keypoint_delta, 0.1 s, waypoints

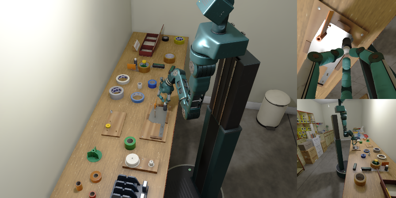R 128 1188 1347, 0 100 0, 98 0 -18, 13, tips 0 -15 152, 13 7 153, -12 7 153. Base. Camera 1290, 1 66 75, 100 -1 0

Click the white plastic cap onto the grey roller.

R499501500514500496489499500t500507500i493496500m505497500 B500500500
